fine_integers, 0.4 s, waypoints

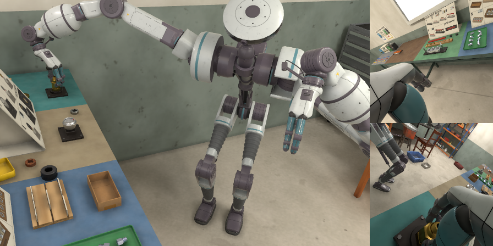R 297 -924 869, -1 1 -100, 34 94 0, 34, tips 21 30 154, 34 84 155, 9 85 155. L 619 256 1081, 0 0 -100, -100 0 0, 119, tips 21 14 152, 30 -130 154, 6 -130 154. Base. Camera 1646 207 1675, -82 -25 -52, -34 94 8
29740,-92427,86926,-5384,-30853,-84,3419,2137,2984,15354,3416,8432,15504,882,8455,15544,61897,25599,108051,22217,-22205,0,11900,2135,1352,15193,2994,-12960,15360,581,-13011,15448,0,0,0

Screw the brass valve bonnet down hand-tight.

29734,-92420,86882,-9887,-29691,-42,1874,2318,4254,14975,3288,7866,15300,882,7896,15216,61904,25586,108052,22227,-22202,-6,11900,2135,1352,15193,2994,-12960,15360,581,-13011,15448,5,-13,-3
